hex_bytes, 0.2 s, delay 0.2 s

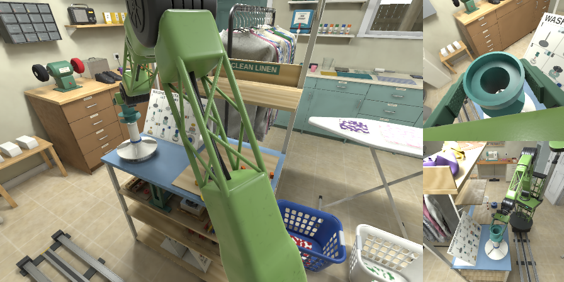R -416 345 890, -52 42 74, 82 0 57, 89. Base. Head -17 33. Camera 667, 0 55 84, 100 0 0

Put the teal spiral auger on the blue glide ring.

7557F58568008008003CF800800800800800
